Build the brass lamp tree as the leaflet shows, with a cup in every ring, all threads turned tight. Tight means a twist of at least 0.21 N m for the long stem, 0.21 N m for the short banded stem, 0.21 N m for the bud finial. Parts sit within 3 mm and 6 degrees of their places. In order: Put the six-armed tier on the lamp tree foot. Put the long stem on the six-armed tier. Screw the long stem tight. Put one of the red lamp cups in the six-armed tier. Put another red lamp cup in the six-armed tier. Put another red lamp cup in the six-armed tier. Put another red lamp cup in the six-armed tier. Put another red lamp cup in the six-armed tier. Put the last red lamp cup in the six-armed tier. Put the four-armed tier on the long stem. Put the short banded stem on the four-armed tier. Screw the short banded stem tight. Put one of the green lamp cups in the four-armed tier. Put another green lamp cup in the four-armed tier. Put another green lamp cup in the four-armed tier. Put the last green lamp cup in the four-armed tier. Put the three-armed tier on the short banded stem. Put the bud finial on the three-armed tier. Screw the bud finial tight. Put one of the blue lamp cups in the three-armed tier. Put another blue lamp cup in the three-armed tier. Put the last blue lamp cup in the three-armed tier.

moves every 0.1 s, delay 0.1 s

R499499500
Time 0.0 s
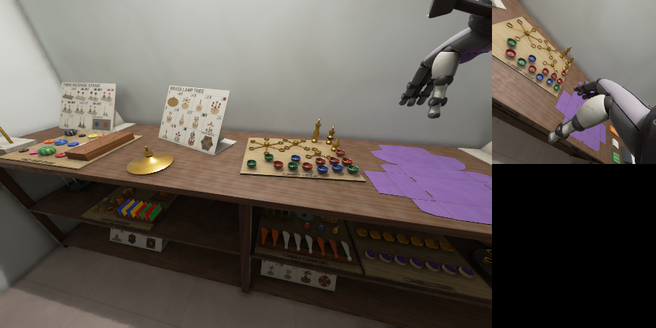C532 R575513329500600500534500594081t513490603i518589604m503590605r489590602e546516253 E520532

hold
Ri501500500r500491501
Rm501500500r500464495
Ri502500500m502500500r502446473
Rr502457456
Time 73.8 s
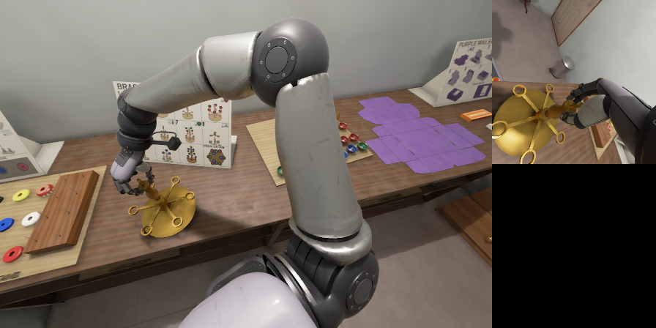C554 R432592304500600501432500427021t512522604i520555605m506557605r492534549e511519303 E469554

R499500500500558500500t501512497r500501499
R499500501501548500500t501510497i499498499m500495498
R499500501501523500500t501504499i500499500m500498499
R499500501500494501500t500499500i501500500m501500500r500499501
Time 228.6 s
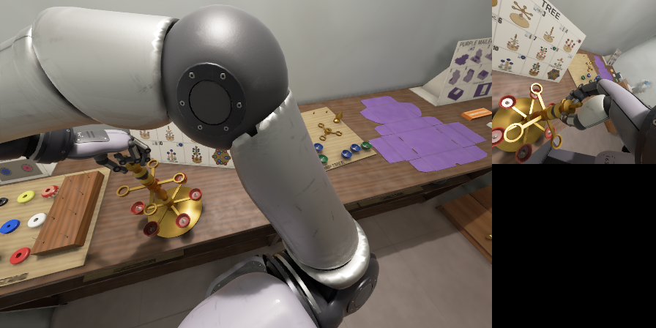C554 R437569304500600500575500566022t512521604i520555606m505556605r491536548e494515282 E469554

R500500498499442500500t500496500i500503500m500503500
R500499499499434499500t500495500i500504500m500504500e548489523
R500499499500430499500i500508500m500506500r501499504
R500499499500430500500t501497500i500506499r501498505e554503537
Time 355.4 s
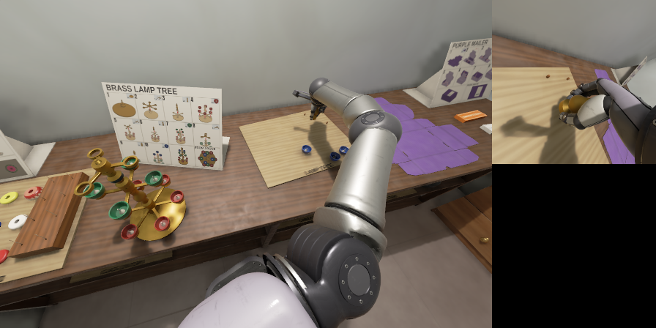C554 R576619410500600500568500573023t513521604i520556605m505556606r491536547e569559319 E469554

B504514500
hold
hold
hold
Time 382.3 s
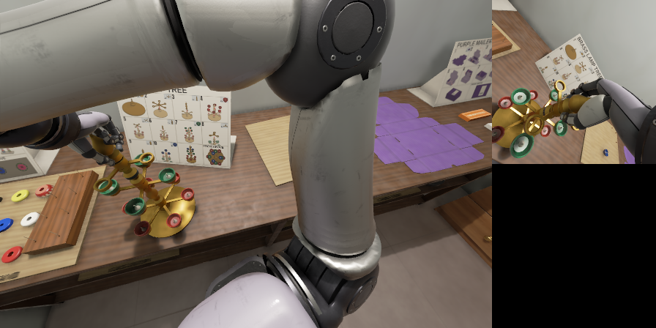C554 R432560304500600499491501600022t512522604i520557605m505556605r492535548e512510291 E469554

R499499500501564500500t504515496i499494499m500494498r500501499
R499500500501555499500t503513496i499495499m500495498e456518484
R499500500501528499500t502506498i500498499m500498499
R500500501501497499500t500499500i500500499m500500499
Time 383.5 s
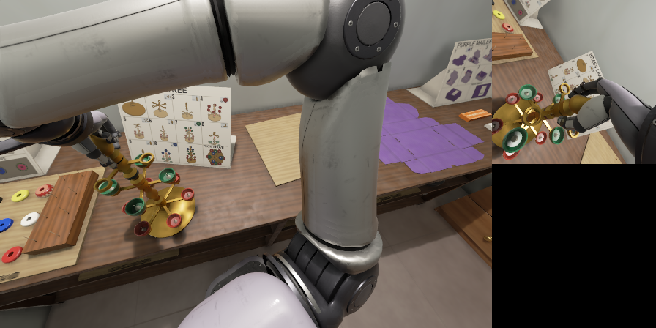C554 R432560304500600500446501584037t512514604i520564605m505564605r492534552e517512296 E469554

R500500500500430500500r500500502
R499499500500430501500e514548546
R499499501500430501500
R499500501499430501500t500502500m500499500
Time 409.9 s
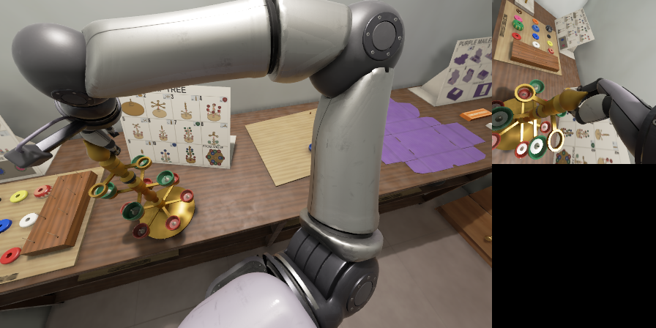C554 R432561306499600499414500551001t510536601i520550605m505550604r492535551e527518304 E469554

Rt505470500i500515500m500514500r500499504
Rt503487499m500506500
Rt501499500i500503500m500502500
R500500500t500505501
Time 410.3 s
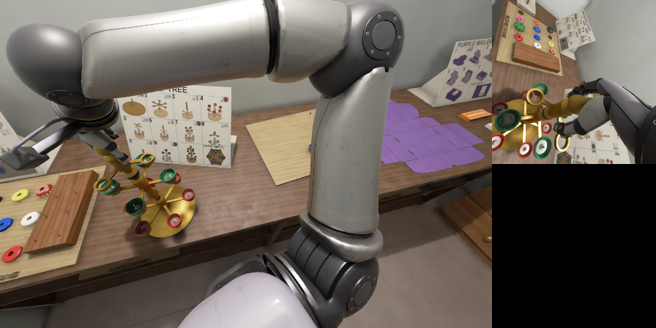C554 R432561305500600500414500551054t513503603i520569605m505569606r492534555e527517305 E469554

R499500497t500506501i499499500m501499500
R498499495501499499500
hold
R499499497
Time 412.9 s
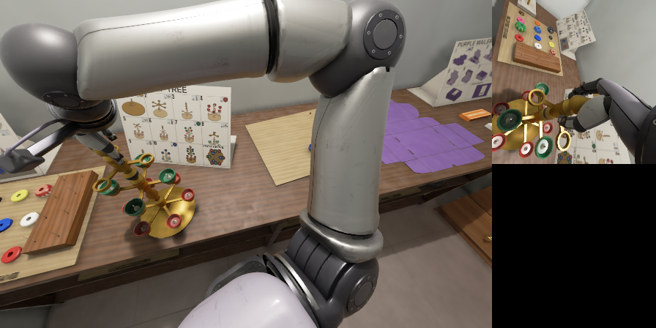C554 R432561304500600500413500549037t512515604i520564605m505564605r492534556e527517305 E469554

R500500500500448500500
R500500500500440500500e492546537
R499500500500436500500
R499499500500440501500
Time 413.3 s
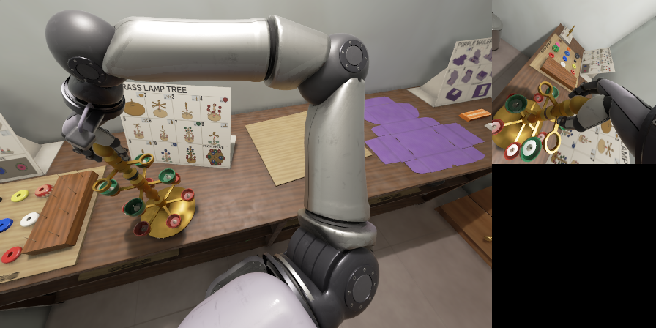C554 R432561303501600500400501498039t512514605i520565605m505565605r492534556e527528315 E469554

R499500499500448501500
R499500499500465501500
R500500498500481501500
hold
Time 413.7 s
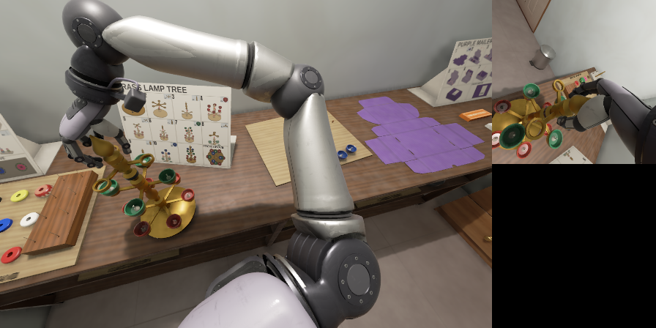C554 R432561304500600500419500441039t512514605i520565605m505565605r492534556e519539321 E469554

hold
R500499499
Rt500503500i500499500m500498500
Rt500506500i500496500m500495500
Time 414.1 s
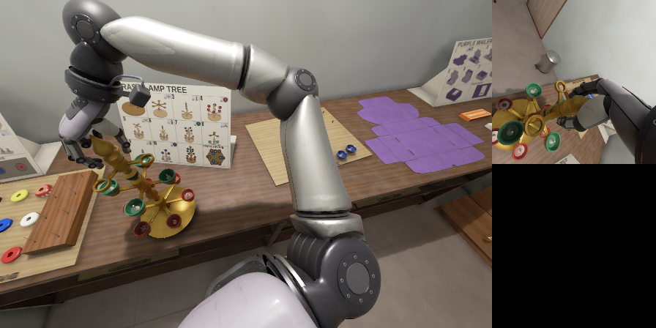C554 R432561304500600500423500436038t512514605i520565605m505565605r492534556e518540321 E469554

hold
Rt500505500i500496500m500495500
Rt500505500i500496500m500495500
Rt500505500i500496500m500495500
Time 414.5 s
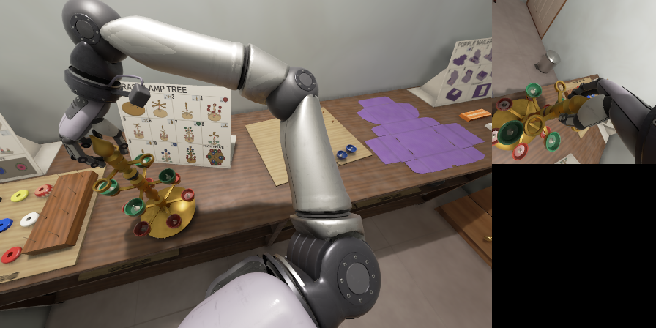C554 R432561304500600500423500436028t513519605i520560605m505559605r492534556e518539321 E469554

Rt500500499i500496500m500498500
Ri500498500m500500499
Rt501514496i500496499m500494498r500500499
Rt503531489i499488496m499486494r500500497
Rt506542479i498481493m499480491
Rt506541478i497480492m499480490
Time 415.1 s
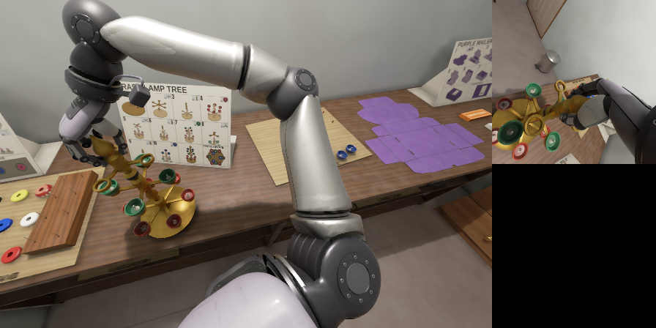C554 R432561304500600500423500436022t512522604i520557605m505556605r492534555e518539321 E469554

Rm499479490r500500498
Rr500500498
Ri498479492r500500498
Rr500500498
hold
R499499498500502500500r500500498
R499499498500509499500
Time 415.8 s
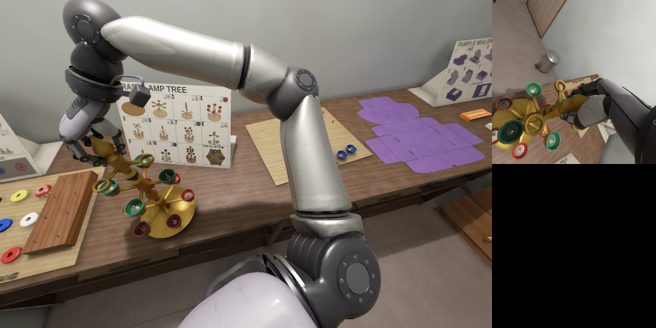C554 R432561304500600500423499436021t512523604i520557605m505556605r492534550e518539321 E469554

R499499498500517499500e510495499
R499499498500522500500r500501498
R499499498500524500500
R499499499501525500500
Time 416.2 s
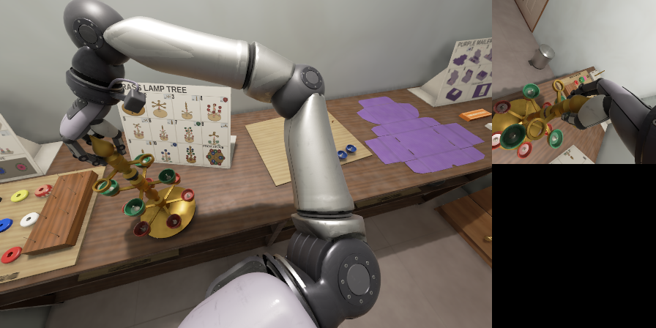C554 R432561304500600500414500448020t509523604i520556605m506556605r492534549e521538321 E469554

R499499499501523500500t513540478i497481493m498478489r500501499
R499499500500518500500
R498499501500514500500
R499500500500496500500t517540478r500501500
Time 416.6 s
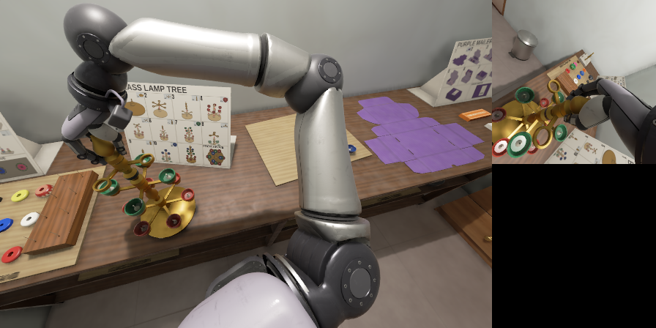C554 R432561303500600500404500472019t505524603i520555605m505557605r492535547e525534319 E469554

hold
Rt518540477
hold
hold
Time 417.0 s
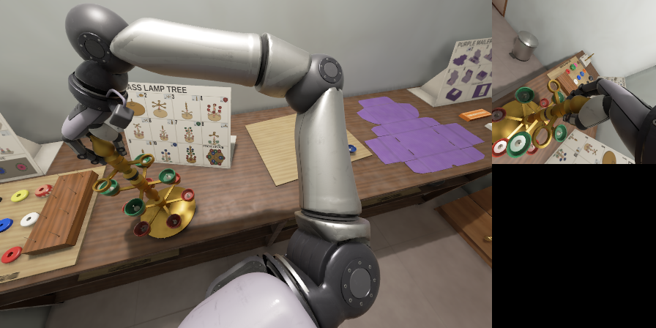C554 R432561303500600500405499468020t507523604i520555605m505557605r492536547e525534319 E469554

R499500499501500499500t510525491i498489496m500487495
Rt501502500i500499500m500499500
R499499499t500499500i500501500m500501500
R499498499t500498500i500503500m500502500
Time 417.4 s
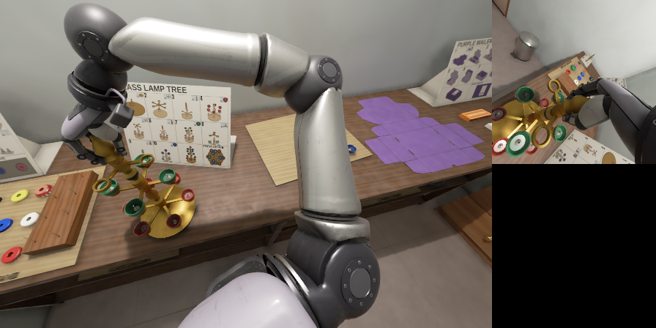C554 R432561303500600500405500468022t507522604i520556605m505557605r492536547e525534319 E469554

R499493499t501498500i500504500m500503500
R500486499t502492500i500507500m500507500r500499502
R500471498t505488500i500511500m500510500r500499504
R500457499t505491500i500507500m500506500r500499504e492487491
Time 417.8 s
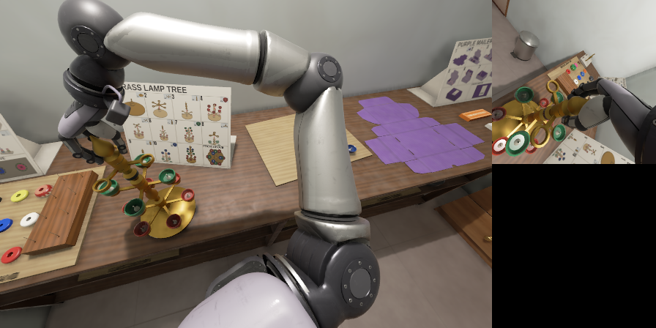C554 R432559303500600500405501468030t507518604i520560605m505561606r492536547e524533318 E469554

R503444499500501500500t504496500r500499505e490484487
R510440502500503500500t502498500i500502500m500502499r500499504e494482486
R526450508500506500500t501498500i500503500m500503499r500499504
R543466514500509500500m500503500
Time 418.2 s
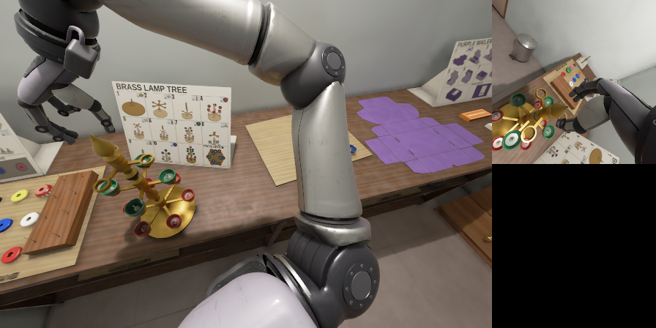C554 R433543304500600500405500469045t512510604i520568605m505568605r492534553e522528315 E469554

R556488520500511500500
R562505522500512500500
R562517522500512500500e562521505
R560524521500512499500e561527503
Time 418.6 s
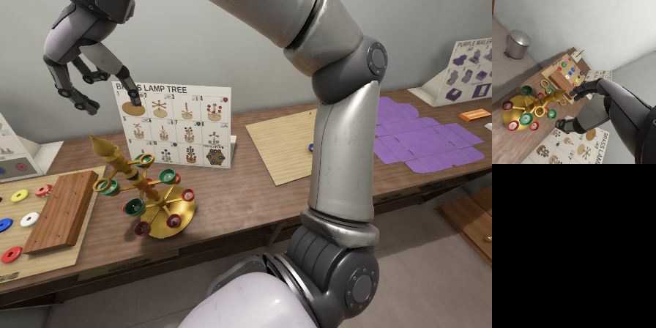C554 R449535310500600500402500481050t512508604i520570605m505571605r492534555e536527314 E469554

R559528520500512499500e558530500
R558529520500512499500e557532495
R558529520500512500500e554535491
R558529520500512500500
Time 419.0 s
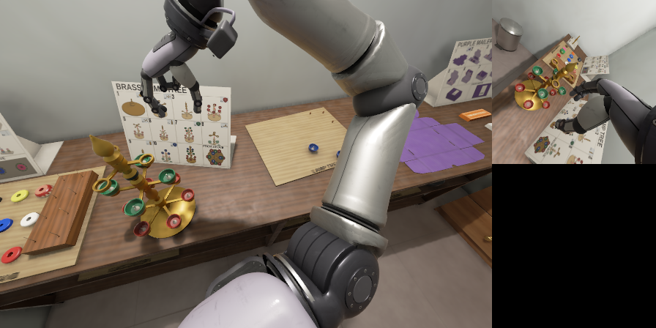C554 R470544318500600500400500495050t512508604i520570605m505571605r492534555e557537314 E469554

R558529521500512499500
R558529521500511499500
R558529521500511499500
R558529521500512499500
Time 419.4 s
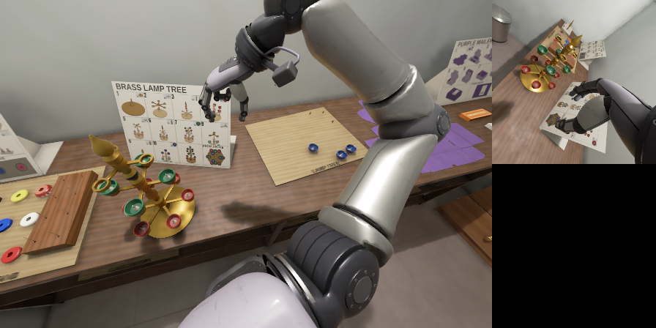C554 R490554325500600500400500509050t512508604i520570605m505571605r492534555e574550310 E469554

R558529520500512499500
R558529520500512499500
R558529521500512500500
R558530521500512499500
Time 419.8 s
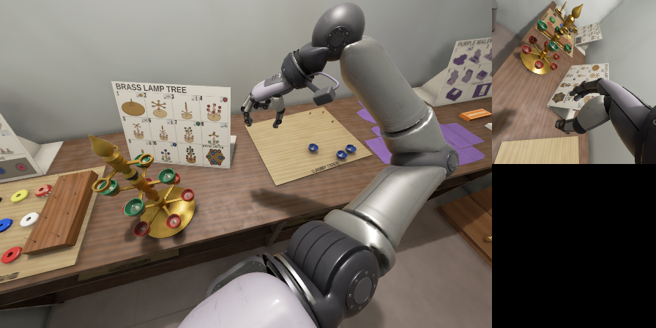C554 R510564333500600500403500523050t512508604i520570605m505571605r492534555e585564301 E469554

R558530521500512499500
R558529521500512499500
R558529521500512499500e511526472
R559529521500512499500
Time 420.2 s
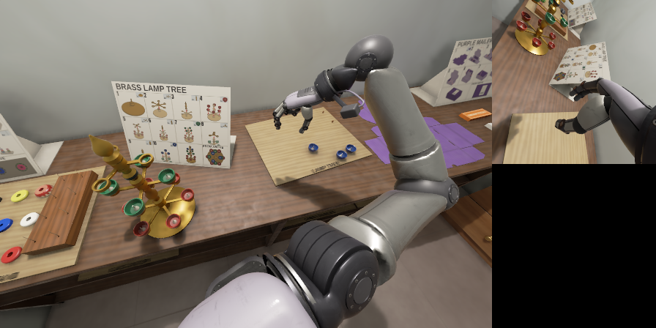C554 R530575340500600500407500536050t512508604i520570605m505571605r492534555e591577292 E469554

R559529521501512499500
R558529521501512500500
R558529521500512500500
R558529521500512499500
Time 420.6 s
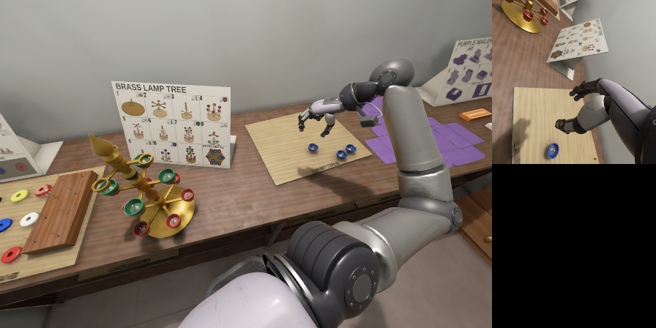C554 R551585348500600501413500549050t512508604i520570605m505571605r492534555e594584283 E469554

R558529521500512499500
R558529522500512499500
R558530521500512499500
R558530522501512499500
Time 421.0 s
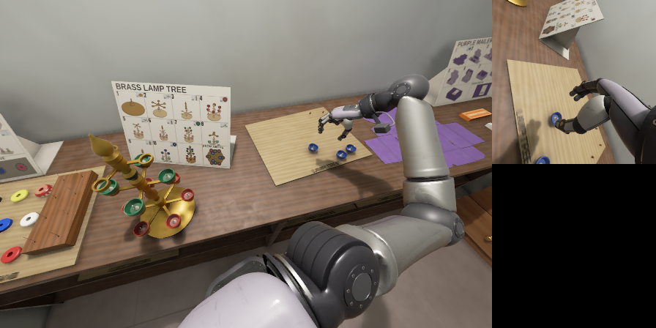C554 R571595355500600500421500561050t512508604i520570605m505571605r492534555e595587279 E469554

R558530521501512499500
R557530522501512499500
R556531521500511499500
R554532521500511499500
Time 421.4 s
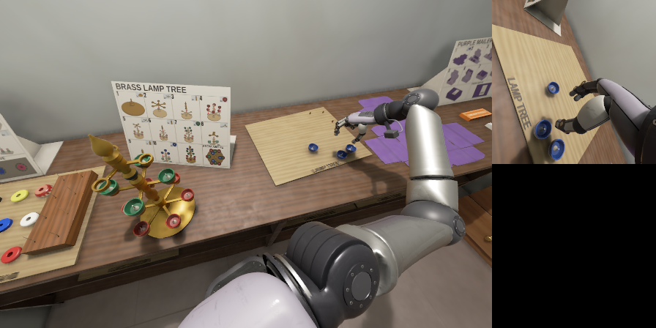C554 R591606363500600500430500571050t512508604i520570605m505571605r492534555e594586280 E469554

R544532517500509499500
R532529512501507499500
R518520507501504499500
hold
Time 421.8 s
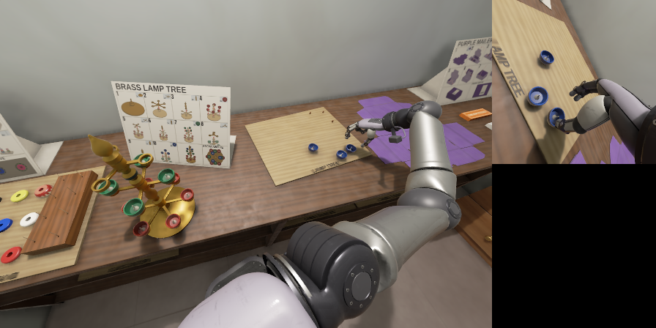C554 R607617369500600500438500579050t512508604i520570605m505571605r492534555e593583286 E469554

hold
hold
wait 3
R498499500
R497499500
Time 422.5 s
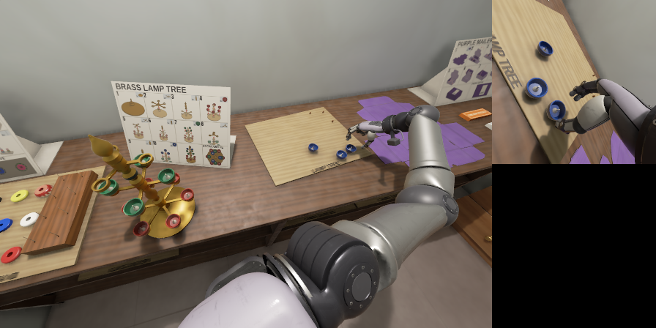C554 R609619370500600500439500580050t512508604i520570605m505571605r492534555e593582287 E469554

hold
hold
hold
R499509500t500505500i500495500m500496500e498505502
R499519500t500506500m500495500
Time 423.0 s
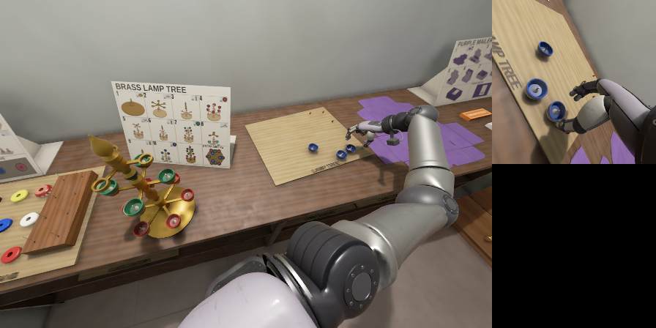C554 R609619370500600500439500580050t512508604i520570605m505571605r492534555e593583287 E469554

R499525500i500495500m500495500
R499522500t500505500i500495500m500495500
R499514499t500504500i500495500m500495500
R499506499t500499500i500495500m500495500
